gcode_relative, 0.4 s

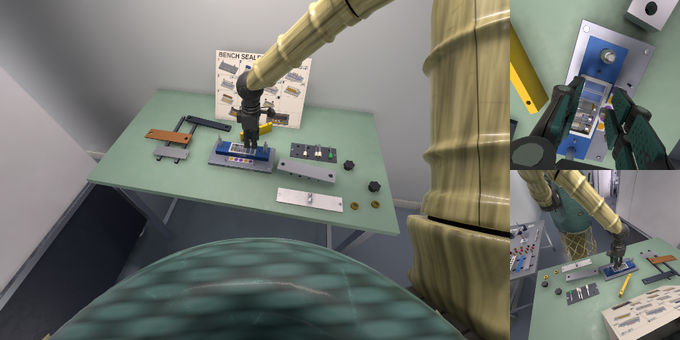R 701 -23 103, -1 0 -100, -98 20 1, 37. Base. Head -3 54. Camera 124 -5 695, 59 -3 -81, -5 -100 0

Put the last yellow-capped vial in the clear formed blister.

G91 G1 X0.8 Y1.4 Z-16.7 A-0.1 B-0.2 C-0.8 S31.4
